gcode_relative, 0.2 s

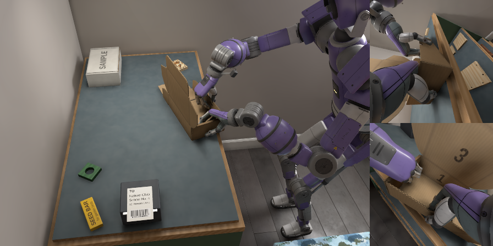R 552 -50 919, -21 -3 -98, 93 31 -21, 4, tips 15 31 124, 20 50 124, 3 50 122, -11 50 120. L 585 89 902, 61 10 -79, -31 94 -11, 3, tips 15 -36 123, 20 -54 125, 1 -55 125, -13 -57 122. Base. Camera 772 963 1796, -9 -72 -69, -99 12 0

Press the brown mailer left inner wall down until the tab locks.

T1 G91 G1 X0.3 Y0.2 Z2.3 A0.0 B0.0 C0.0 S30.1
T1 M100 (thumb) -0.1 -9.7 0.0
T1 M100 (index) 0.4 19.0 1.0
T1 M100 (middle) 0.0 18.1 2.0
T1 M100 (ring) 0.0 13.0 1.0
T2 G91 G1 X0.0 Y0.0 Z0.0 A0.0 B0.0 C0.0 S0.0
